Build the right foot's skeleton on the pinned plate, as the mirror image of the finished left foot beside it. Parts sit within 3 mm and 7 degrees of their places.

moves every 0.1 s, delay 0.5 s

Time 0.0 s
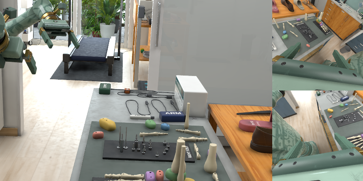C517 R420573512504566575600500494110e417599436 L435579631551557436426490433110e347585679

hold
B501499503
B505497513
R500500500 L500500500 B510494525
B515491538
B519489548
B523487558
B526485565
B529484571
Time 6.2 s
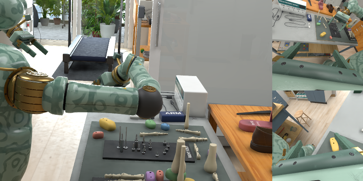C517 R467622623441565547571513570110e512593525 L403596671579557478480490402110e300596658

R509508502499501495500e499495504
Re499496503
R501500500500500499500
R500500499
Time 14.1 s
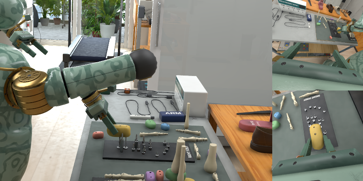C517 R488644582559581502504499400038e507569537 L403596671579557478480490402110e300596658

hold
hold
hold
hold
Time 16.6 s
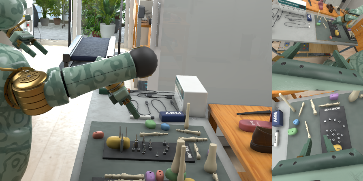C517 R508635604557581510519499402040e507567535 L403596671579557478480490402110e300596658

R505511505501498499500
hold
R500500500
hold
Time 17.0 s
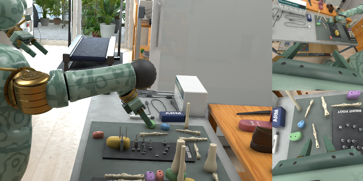C517 R519648617556581515527499404040e507578541 L403596671579557478480490402110e300596658

R499501500
R498505500
R498509501499500501500
R499513501
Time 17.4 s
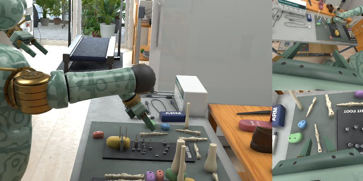C517 R521652619556581518530500404040e507582543 L403596671579557478480490402110e300596658

R500515500500500500500
R500512499
R500506500
hold
hold
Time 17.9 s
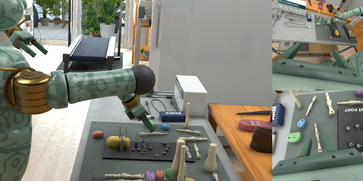C517 R521654619556581517529500404040e507583544 L403596671579557478480490402110e300597658

R499500499500500500460
hold
hold
hold
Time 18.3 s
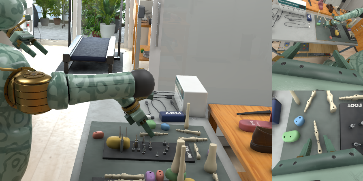C517 R521659620556581517529500404040e507586544 L403596671579557478480490402110e300597658

hold
hold
R500489499
R501478496500501500500
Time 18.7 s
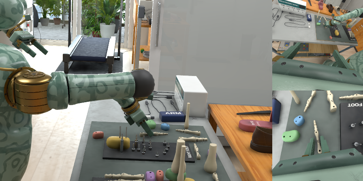C517 R520659620556581517529500404007e507587545 L403596671579557478480490402110e300596658

R502470487500504500500
R504469476500507500500
R506473465500511500500
R508481456500513500500e505481472
R509489451500515500500e505486469
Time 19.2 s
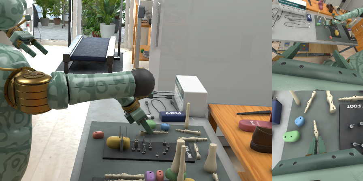C517 R520656619556581517529500404007e507586544 L404596671579557478480490402110e300597658

R508496449500515500500
R508503452499514500500
R507507459499513500500
R505510471499509500500
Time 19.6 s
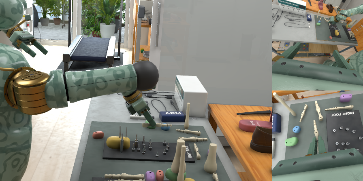C517 R523645608558581511518500402007e509578536 L403596671579557478480490403110e300596658

R503511482500506500500
R501507491500503500500
hold
hold
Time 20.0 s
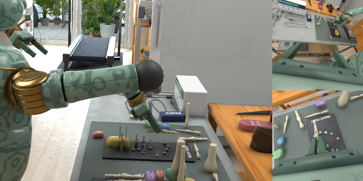C517 R527644588559581499498500400007e511574523 L403596671579557478480490403110e300596658

hold
R500501501500500500504
R500504501
R499507500
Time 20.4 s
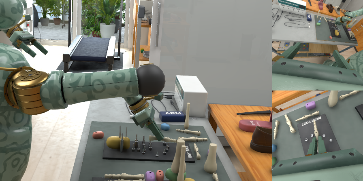C517 R529647581559581494490500401007e512576518 L403596671579557478480490402110e300596658

R499509500500501499500
R500511500
R500513500500500500500
R500511499
R500508500
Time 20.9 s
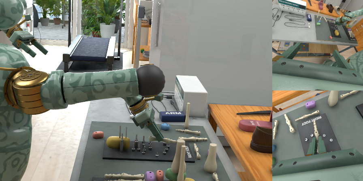C517 R529648582559581494490500401007e512577518 L403596671579557478480490402110e300596658

hold
hold
hold
R500502500500500501510
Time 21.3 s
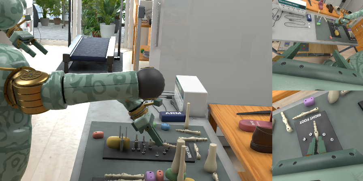C517 R528653582559581493489500401007e512579520 L403596671579557478480490402110e300596658

hold
hold
hold
R499493499
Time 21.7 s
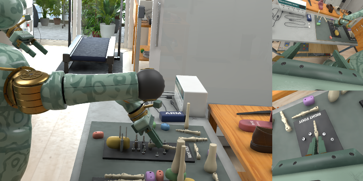C517 R528654582559580494489500401007e512580520 L403596671579557478480490402110e300596658

R499484499
R501480499
R506481499
R516486498500500501540
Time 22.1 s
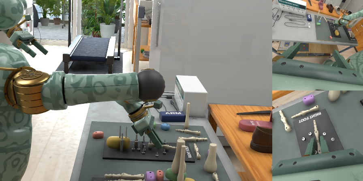C517 R528655582559581493489500401017e512581520 L404596671579557478480490402110e300596658

R531491496500500502540
R543496494501500503534
R549500493501500503500
R551503493501500502500
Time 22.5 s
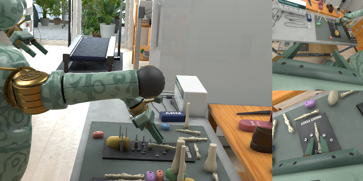C517 R529649581559581494489500401017e512578519 L403596671579557478480490402110e300596658

R551504494501500502500
R549505494500499502500
R546506494500499502500
R539505495501500501500
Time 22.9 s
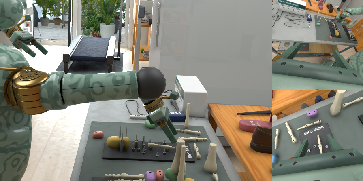C517 R543646580556583494489500401066e512577514 L403596671579557478480490402110e300596658

R528504496501500501500
R516502498
R507500499
hold
